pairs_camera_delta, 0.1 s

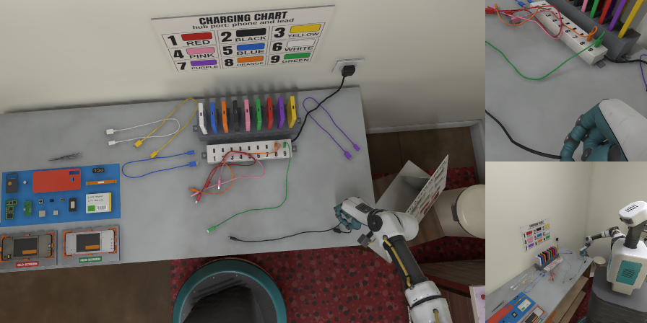R 310 187 1171, -20 48 86, -52 -79 32, 0, tips 17 39 106, 20 47 107, 7 45 62, -10 43 56, -22 42 51. Base. Camera 2091, -1 -17 -99

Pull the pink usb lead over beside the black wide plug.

position x=+10 y=+3 z=+11 rotation rx=+5.9 ry=-6.8 rz=+3.2 grip=+1 thumb thumb_x=+2 thumb_y=+5 thumb_z=-2 index index_x=+1 index_y=-6 index_z=-4 middle middle_x=+0 middle_y=+0 middle_z=+0 ring ring_x=+0 ring_y=+0 ring_z=+0 little little_x=+1 little_y=-1 little_z=+0 | base forward=+0 left=+0 turn_left=+0.0
